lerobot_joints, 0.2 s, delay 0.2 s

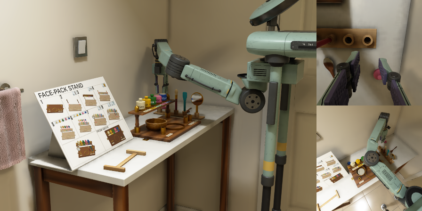R joints -22 112 86 75 69 100 35, 771 -184 923, -1 0 -100, 100 -2 -1, 34. Torso joints 543. Base. Camera -208 1742 1324, 45 -87 -22, -89 -46 0
{"j1.pos": -21.5, "j2.pos": 112.0, "j3.pos": 85.8, "j4.pos": 75.1, "j5.pos": 69.3, "j6.pos": 99.8, "j7.pos": 34.7, "grip.pos": 28, "t1.pos": 543.3, "forward.pos": 0.0, "left.pos": 0.0, "turn_left.pos": 0.0}

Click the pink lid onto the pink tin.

{"j1.pos": -6.5, "j2.pos": 108.0, "j3.pos": 91.3, "j4.pos": 60.9, "j5.pos": 73.5, "j6.pos": 97.6, "j7.pos": 35.6, "grip.pos": 28, "t1.pos": 543.3, "forward.pos": -0.1, "left.pos": 0.2, "turn_left.pos": 0.0}
